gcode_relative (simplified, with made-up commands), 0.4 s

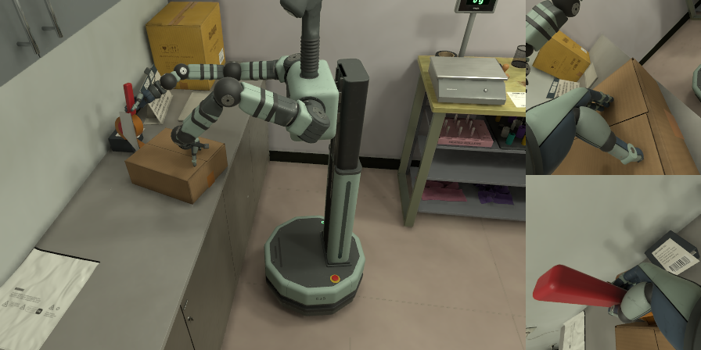R 778 -122 1079, 48 88 -1, 71 -40 -58, 10, tips -6 26 101, 15 46 103, 6 52 105, -8 62 103. L 503 46 934, 0 -4 -100, 8 100 -4, 81, tips 13 11 102, 18 -89 104, 4 -89 105, -11 -90 102. Base. Camera 246 1331 1895, 0 -77 -64, -100 4 -4

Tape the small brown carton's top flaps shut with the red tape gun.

T1 G91 G1 X1.1 Y0.5 Z21.0 A-0.1 B0.2 C-0.4 S0.5
T1 M100 (ring) -0.3 1.7 0.7
T2 G91 G1 X0.0 Y0.0 Z0.0 A0.0 B0.0 C0.0 S72.8
T2 M100 (middle) -0.8 -1.0 0.5
